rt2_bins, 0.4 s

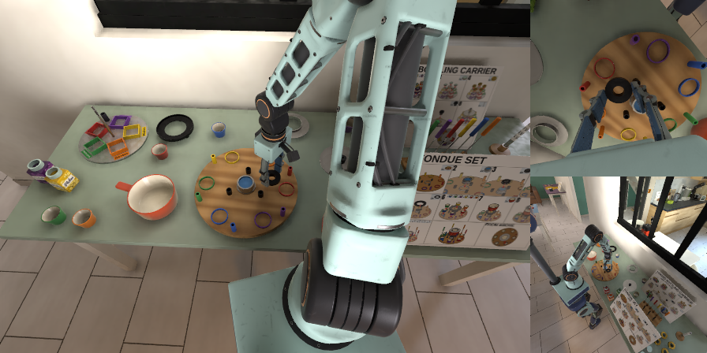R 423 -7 105, 0 0 -100, -63 77 0, 56. Base. Camera -11 119 751, 55 -13 -83, -23 -97 0

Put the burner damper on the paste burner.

0 145 183 125 128 128 137 168 128 128 128
